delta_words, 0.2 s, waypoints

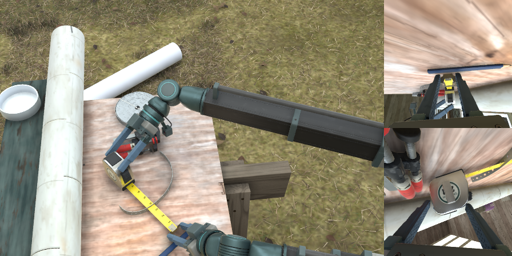R -212 1001 716, -63 45 -63, 52 -36 -77, 80. L -40 1051 525, -52 67 53, -71 1 -71, 33. Camera 1070, 0 77 64, 100 0 0

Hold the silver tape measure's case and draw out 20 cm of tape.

R right 2 up 1 tipaway 4 cw 2 tipleft 4 open 1 L right 1 tipaway 0 close 33
